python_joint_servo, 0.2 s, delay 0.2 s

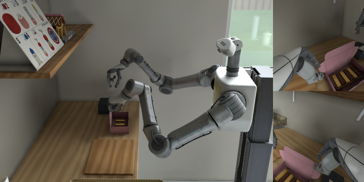R joints 53 38 -10 100 57 -90 32, 739 -225 1081, 3 35 -94, 97 22 12, 8, tips 16 33 134, 17 67 135, 7 47 80, -11 44 71. L joints 54 21 -32 110 32 -96 70, 685 6 1019, 3 -38 -92, -100 -4 -2, 9, tips 16 -33 134, 17 -68 135, 7 -47 81, -10 -43 72. Torso joints 671. Base. Camera 402 1596 1784, 10 -92 -37, -99 -10 -1
right.servo_j([0.919, 0.660, -0.166, 1.744, 0.990, -1.569, 0.553])
right.gripper.move(0.008)
right.move_thumb(0.016, 0.033, 0.134)
right.move_index(0.017, 0.067, 0.135)
right.move_middle(0.007, 0.047, 0.080)
right.move_ring(-0.011, 0.044, 0.071)
left.servo_j([0.948, 0.367, -0.563, 1.912, 0.555, -1.682, 1.226])
left.gripper.move(0.009)
left.move_thumb(0.016, -0.033, 0.134)
left.move_index(0.017, -0.068, 0.135)
left.move_middle(0.007, -0.047, 0.081)
left.move_ring(-0.010, -0.043, 0.072)
torso.move(0.671)
base.move(0.000, 0.000, 0.000)

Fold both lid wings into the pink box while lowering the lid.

right.servo_j([0.863, 0.655, -0.150, 1.609, 0.983, -1.520, 0.557])
right.gripper.move(0.009)
right.move_thumb(0.015, 0.033, 0.134)
right.move_index(0.016, 0.068, 0.135)
right.move_middle(0.007, 0.047, 0.081)
right.move_ring(-0.011, 0.044, 0.072)
left.servo_j([0.989, 0.368, -0.554, 1.778, 0.553, -1.596, 1.225])
left.move_thumb(0.016, -0.033, 0.135)
left.move_index(0.017, -0.069, 0.135)
left.move_middle(0.007, -0.047, 0.080)
